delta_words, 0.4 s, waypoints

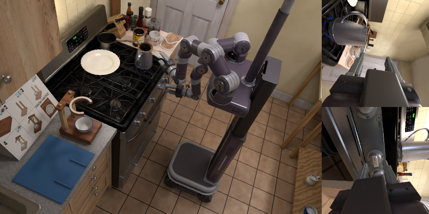R 248 1501 1471, -90 20 37, -19 -98 6, 44. L 163 1206 1461, -52 0 86, -1 -100 0, 60. Base. Camera 2355, 10 76 65, 99 -13 0

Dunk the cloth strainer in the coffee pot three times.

R down 1 tipaway 0 L left 1 down 8 away 7 tipaway 0 B500499500
